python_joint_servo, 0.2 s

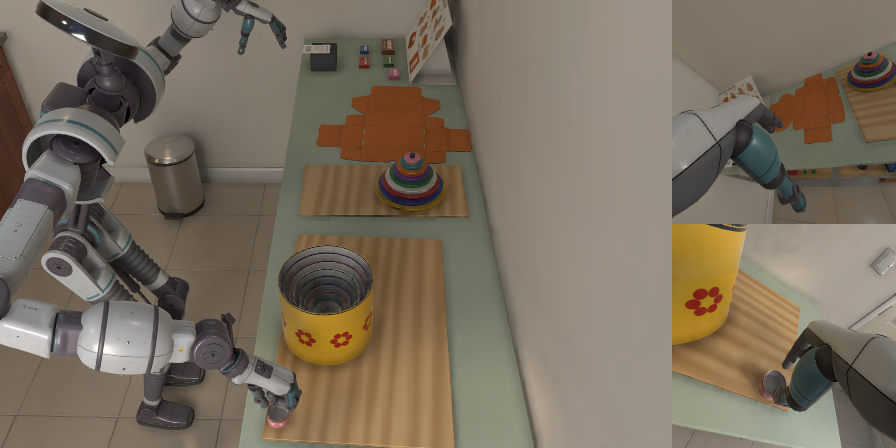R joints 86 95 -85 107 66 -37 33, 582 -625 74, 1 1 -100, 99 -13 1, 22, tips 21 29 153, 22 88 154, 8 54 93. L joints 1 65 64 135 71 -109 37, 403 555 370, 0 0 -100, -92 -38 0, 119, tips 21 14 152, 30 -130 154, 6 -130 154. Torso joints 491. Base. Camera 796 -1473 1373, -6 75 -66, 100 6 -2
right.servo_j([1.506, 1.662, -1.478, 1.875, 1.151, -0.637, 0.579])
right.gripper.move(0.022)
right.move_thumb(0.021, 0.029, 0.153)
right.move_index(0.022, 0.088, 0.154)
right.move_middle(0.008, 0.054, 0.093)
left.servo_j([0.019, 1.139, 1.117, 2.349, 1.242, -1.898, 0.643])
left.gripper.move(0.119)
left.move_thumb(0.021, 0.014, 0.152)
left.move_index(0.030, -0.130, 0.154)
left.move_middle(0.006, -0.130, 0.154)
torso.move(0.491)
base.move(0.000, 0.000, 0.000)

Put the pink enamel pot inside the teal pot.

right.servo_j([1.494, 1.648, -1.485, 1.869, 1.113, -0.637, 0.614])
right.move_thumb(0.021, 0.028, 0.153)
right.move_middle(0.008, 0.054, 0.092)
